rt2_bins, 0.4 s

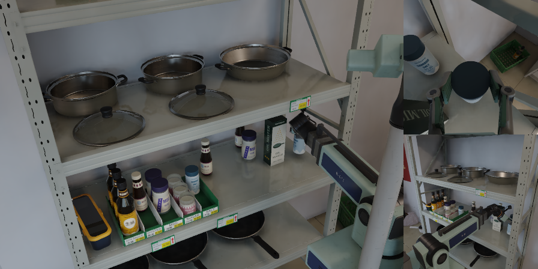R 695 -188 135, 57 -54 -62, -68 -73 0, 56. Base. Camera -533 889 1075, 78 -36 -51, -44 -89 -5

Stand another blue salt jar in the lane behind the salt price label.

0 94 189 145 129 127 105 131 128 128 128
